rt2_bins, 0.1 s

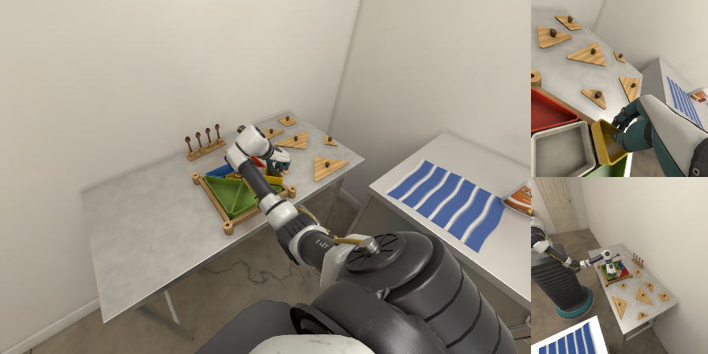R 480 -466 949, -1 0 -100, -12 -99 0, 0, tips 15 39 124, 24 52 125, 6 53 125, -10 43 56, -22 42 51. Base. Head -40 46. Camera 55 -56 1530, 53 -44 -72, -64 -77 0

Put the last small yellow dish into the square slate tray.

0 128 128 122 128 128 128 254 128 128 128 128 128 128 128 128 128 128 128 128 128 128 128 128 128 128 128 128
